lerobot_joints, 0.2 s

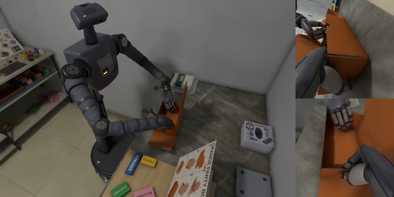R joints 60 27 -76 73 95 -62 -33, 523 -54 955, -28 0 -96, 29 95 -8, 0, tips 12 40 124, 17 50 125, 7 45 63, -10 43 56, -22 42 50. L joints 12 41 -32 102 65 -40 -75, 510 162 925, 57 -5 -82, -8 99 -11, 36, tips 15 -21 124, 21 -72 126, 4 -72 125, -13 -73 121, -28 -75 109. Torso joints 845. Base. Camera 794 -743 1875, -35 66 -67, 89 45 -3
{"right_j1.pos": 59.8, "right_j2.pos": 27.0, "right_j3.pos": -75.9, "right_j4.pos": 72.8, "right_j5.pos": 95.3, "right_j6.pos": -61.6, "right_j7.pos": -33.2, "right_grip.pos": 0, "right_thumb_x.pos": 11.8, "right_thumb_y.pos": 40.4, "right_thumb_z.pos": 124.3, "right_index_x.pos": 17.1, "right_index_y.pos": 50.1, "right_index_z.pos": 125.3, "right_middle_x.pos": 6.5, "right_middle_y.pos": 44.8, "right_middle_z.pos": 62.8, "right_ring_x.pos": -10.3, "right_ring_y.pos": 43.3, "right_ring_z.pos": 55.6, "right_little_x.pos": -22.1, "right_little_y.pos": 41.9, "right_little_z.pos": 49.8, "left_j1.pos": 11.6, "left_j2.pos": 40.9, "left_j3.pos": -32.3, "left_j4.pos": 102.4, "left_j5.pos": 65.3, "left_j6.pos": -39.8, "left_j7.pos": -75.0, "left_grip.pos": 38, "left_thumb_x.pos": 15.3, "left_thumb_y.pos": -20.9, "left_thumb_z.pos": 124.1, "left_index_x.pos": 20.7, "left_index_y.pos": -72.2, "left_index_z.pos": 125.8, "left_middle_x.pos": 4.4, "left_middle_y.pos": -72.4, "left_middle_z.pos": 125.1, "left_ring_x.pos": -12.6, "left_ring_y.pos": -73.3, "left_ring_z.pos": 121.4, "left_little_x.pos": -27.7, "left_little_y.pos": -75.4, "left_little_z.pos": 109.2, "t1.pos": 844.7, "forward.pos": 0.0, "left.pos": 0.0, "turn_left.pos": 0.0}

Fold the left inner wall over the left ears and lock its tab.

{"right_j1.pos": 59.6, "right_j2.pos": 25.6, "right_j3.pos": -76.1, "right_j4.pos": 69.7, "right_j5.pos": 96.3, "right_j6.pos": -62.9, "right_j7.pos": -34.6, "right_grip.pos": 0, "right_thumb_x.pos": 23.7, "right_thumb_y.pos": 75.9, "right_thumb_z.pos": 105.4, "right_index_x.pos": 23.3, "right_index_y.pos": 19.5, "right_index_z.pos": 108.1, "right_middle_x.pos": 6.5, "right_middle_y.pos": 44.8, "right_middle_z.pos": 62.7, "right_ring_x.pos": -10.7, "right_ring_y.pos": 42.7, "right_ring_z.pos": 55.4, "right_little_x.pos": -21.3, "right_little_y.pos": 41.5, "right_little_z.pos": 51.3, "left_j1.pos": 10.6, "left_j2.pos": 40.2, "left_j3.pos": -33.0, "left_j4.pos": 99.5, "left_j5.pos": 67.9, "left_j6.pos": -35.9, "left_j7.pos": -81.1, "left_grip.pos": 39, "left_thumb_x.pos": 15.0, "left_thumb_y.pos": -19.1, "left_thumb_z.pos": 124.1, "left_index_x.pos": 20.7, "left_index_y.pos": -74.2, "left_index_z.pos": 125.3, "left_middle_x.pos": 4.4, "left_middle_y.pos": -74.7, "left_middle_z.pos": 125.1, "left_ring_x.pos": -12.5, "left_ring_y.pos": -75.3, "left_ring_z.pos": 121.3, "left_little_x.pos": -27.7, "left_little_y.pos": -77.4, "left_little_z.pos": 109.2, "t1.pos": 843.1, "forward.pos": 0.0, "left.pos": 0.0, "turn_left.pos": 0.0}
